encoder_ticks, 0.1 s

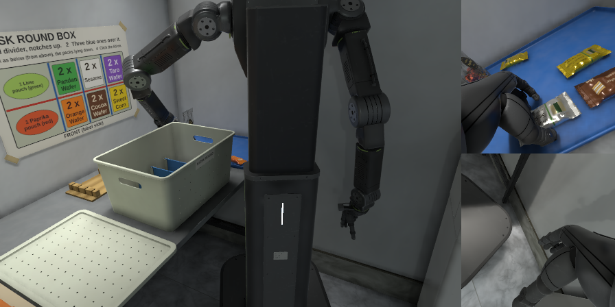R joints -42 6 5 50 -23 18 26, -40 -269 573, -21 0 -98, 98 0 -21, 81, tips 13 -10 103, 18 89 104, 3 90 105, -11 90 102, -24 88 86. L joints 17 62 -67 76 140 -17 -70, 372 341 749, -12 -25 -96, -90 43 0, 34, tips 12 -7 104, 13 -71 105, 6 -37 62, -8 -34 55, -18 -33 50. Torso joints 841. Base. Camera -973 148 1317, 91 1 -41, -1 -100 -3
1570,2114,2105,2621,1785,2252,2340,81,13,-10,103,18,89,104,3,90,105,-11,90,102,-24,88,86,2238,2754,1286,2917,3638,1853,1252,34,12,-7,104,13,-71,105,6,-37,62,-8,-34,55,-18,-33,50,841,0,0,2048

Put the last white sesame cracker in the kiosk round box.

1570,2114,2105,2621,1785,2252,2340,81,13,-10,103,18,89,104,3,90,105,-11,90,102,-24,88,86,2223,2726,1305,2879,3644,1845,1224,34,12,-7,104,13,-71,105,6,-37,62,-8,-34,55,-18,-33,50,841,0,0,2048
